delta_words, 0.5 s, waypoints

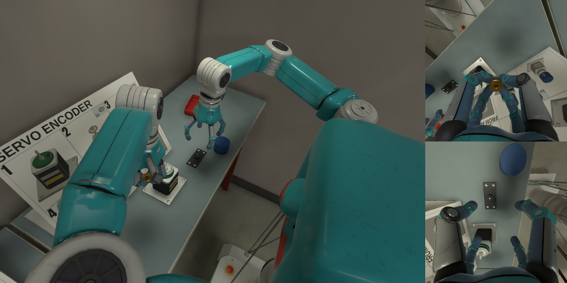R 45 505 547, 0 100 -1, 33 0 -94, 85, tips 0 -49 123, 49 0 123, 0 49 123, -49 0 123. L -92 473 340, 0 100 0, -30 0 -95, 16, tips 0 15 122, 15 0 122, 0 -15 121, -15 0 122. Base. Camera 644, 10 69 71, 99 -14 0

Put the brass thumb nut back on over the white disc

R right 73 down 41 away 75 tipaway 0 open 1t500500500i500500500m500500500r499500500 L right 29 down 29 away 94 tipaway 0 close 14t500467473i457499451m499543450r544499447 B501500500
